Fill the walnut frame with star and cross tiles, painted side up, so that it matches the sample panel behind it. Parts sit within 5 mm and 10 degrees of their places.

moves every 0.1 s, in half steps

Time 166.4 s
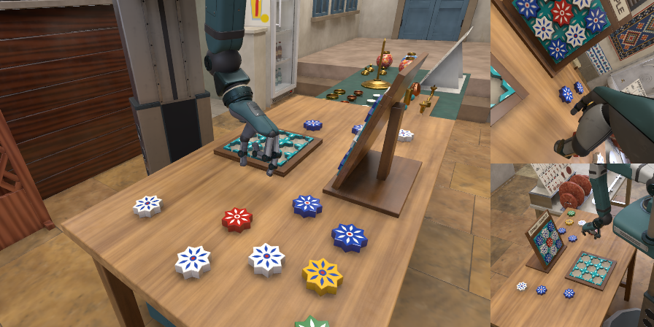C530 R508580390485597480576498435037t515511624i515583626m506543574e496441404

R459498402504530495500
R462498409504526495500
R465498421504522495500
R473498443502516496500
R480500462502510499500
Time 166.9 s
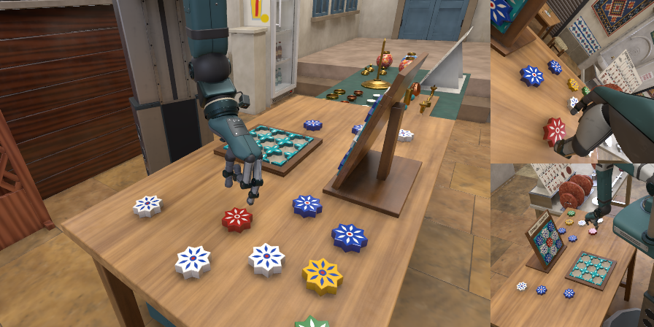C530 R498580366486598488557498418037t515511624i515583626m506543574e484440399

R489500481
R495498494500502500500
hold
R500500500
hold
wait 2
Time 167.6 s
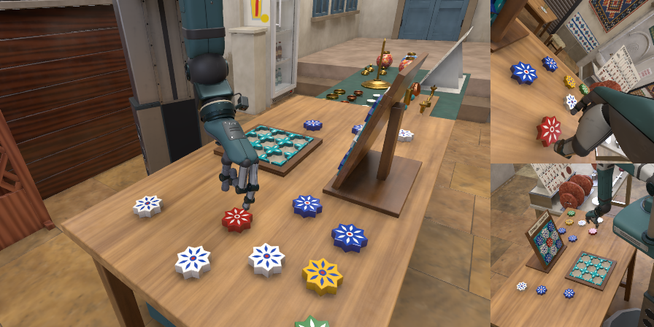C530 R497580364486598489555499416037t515511624i515583626m506543574e483440398

R500516500
R500532500
R500540500
R500540500
R500536500
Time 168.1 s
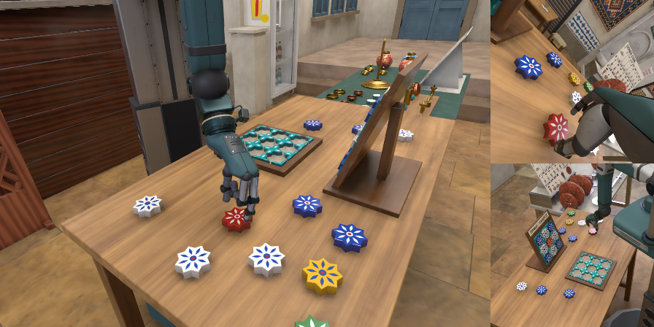C530 R497587364486598489555499417037t515511624i515583626m506543574e483447398

R500530500
R500520500
R500510500
hold
hold
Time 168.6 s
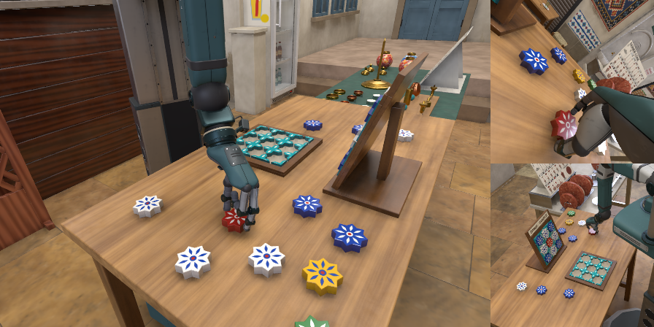C530 R497592364486598489555499417037t515511624i515583626m506543574e483452398

R500500500
hold
Rt500505500i500496500
hold
Ri500496500
Rt500504500i500495500
Rt500504500i500495500
Rt500499500i500499500
Rt501503499i501496499m500500499
Rt501505499i501494499m500500497
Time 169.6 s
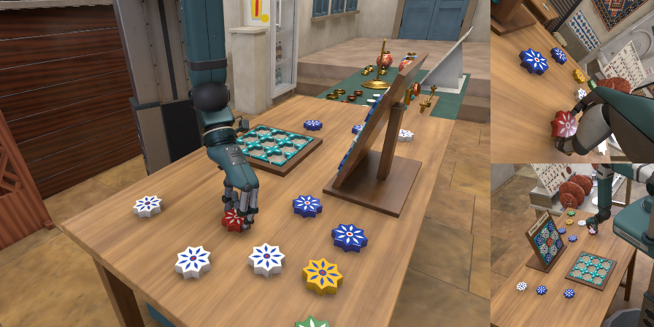C530 R497592364486598489555499417030t515515624i515577625m506543574e483452398

R500498500
R500486500t500506500m500500497
R501470502m500500497
R503462515500498500500m500500497
R509460530500496500500m500500497
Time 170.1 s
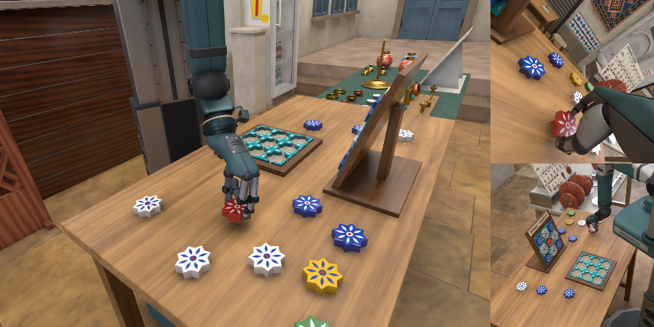C530 R497586366486598489556498417029t515516624i515576625m506543569e483447398

R514466554500492500500
R519474575500488500500
R524486591500484500500
R529494602500482500500
R530500607500480500500
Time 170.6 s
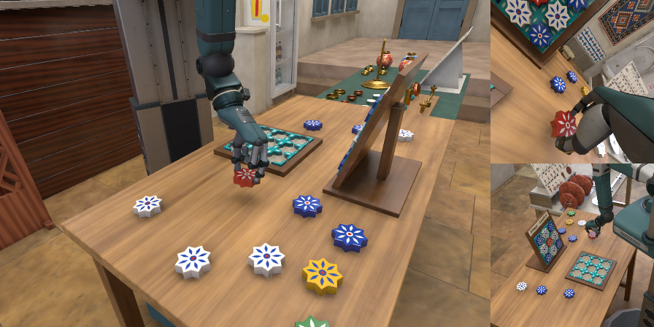C530 R503581388487598486566498425029t515516625i515576625m506543567e492441402

R531500608500478500500
R531500608502476499500
R531502608502474499500
R531502608502472499500
R531500608500470500500
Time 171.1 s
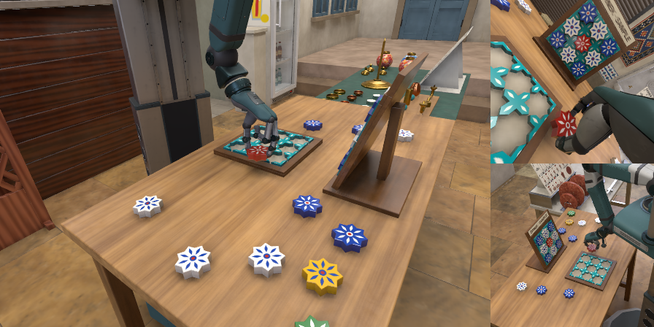C530 R510581413491598484580498441029t515516625i515576625m506543567e509446413

R531500611500466500500
R531502608502464499500
R528508601502466499500
R524512588502470499500
R518514566502476499500
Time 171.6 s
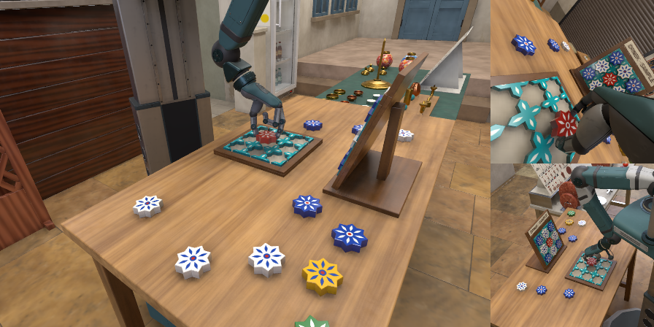C530 R517583441496598482595498470029t515516625i515576625m506543567e526452432

R514514544502484499500
R508508524500492500500
hold
hold
R501500502500500500500
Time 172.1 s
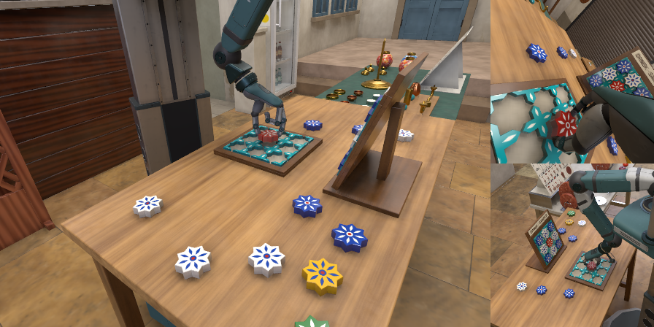C530 R519584445497598482597498475029t515516625i515576625m506543567e529455438

hold
hold
hold
R500506500
R502512499
R502514499
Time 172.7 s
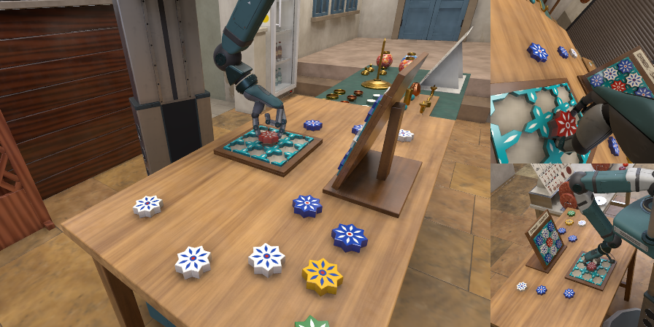C530 R519586445497598482597498475029t515516625i515576625m506543567e529456439

R500512500
R498510501
R500508500
R500506500
R500504500
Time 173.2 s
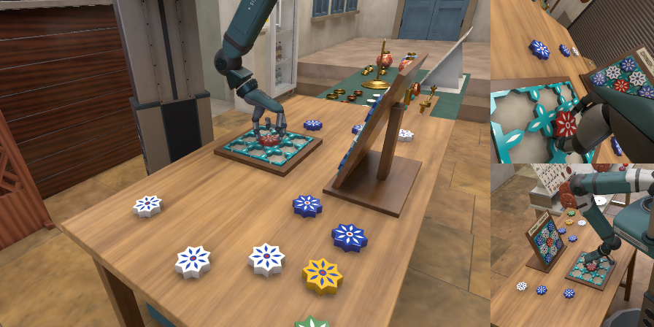C530 R519588445497598482597498475029t515516625i515576625m506543567e529459439

hold
hold
hold
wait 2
Rt500503500i500497500
Rt500499500i500499500
